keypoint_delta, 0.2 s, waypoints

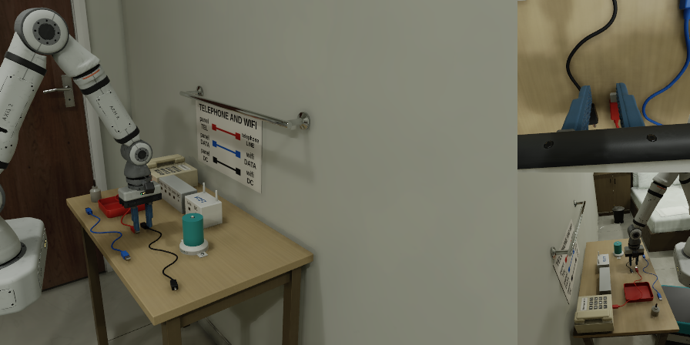R -336 564 1134, 0 100 0, -79 0 -62, 28. Base. Camera 598, 0 33 94, 100 -1 0

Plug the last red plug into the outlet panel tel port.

R476496513501499500501499500 B500500500
